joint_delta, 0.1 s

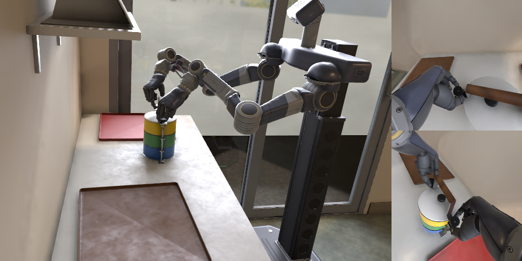R joints 30 69 -42 64 70 -86 -12, 616 -167 196, -15 21 -97, 81 58 0, 11, tips 14 28 124, 15 65 125, 6 44 71, -10 41 63, -21 39 57. L joints 4 78 -65 72 31 -97 94, 621 0 198, 15 -21 -97, -81 -58 0, 12, tips 16 -27 124, 15 -66 125, 7 -43 74, -10 -40 66, -21 -39 59. Torso joints 564. Base. Camera 888 1340 706, -27 -89 -37, -96 26 9

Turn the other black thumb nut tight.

R509495490527483511546489t501510498i501490497m500500497r500500497l501501498 L513498501511511519468488t500489497i501509498m500501498r500500497l501500497 B500500500
